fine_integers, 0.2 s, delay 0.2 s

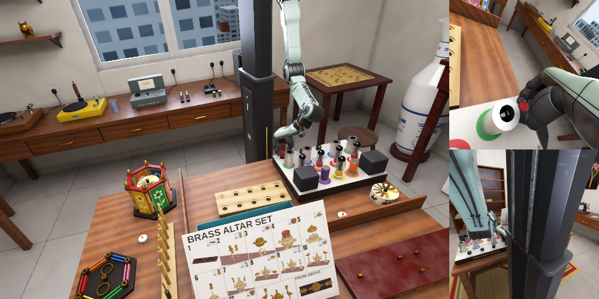R -176 -403 94, 0 -1 -100, -60 80 0, 14, tips 20 39 148, 31 70 150, 8 73 149, -13 48 73. Base. Camera -710 -1264 818, 22 80 -56, 94 -33 -10
-17555,-40301,9385,9921,-29751,62,1379,1999,3877,14785,3112,7038,14980,841,7294,14925,-1332,4849,7348,0,0,0

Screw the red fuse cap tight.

-17457,-40220,9446,9757,-29839,60,0,2139,5559,14248,2877,5964,14590,800,6343,14531,-1333,4972,6905,9,-9,4
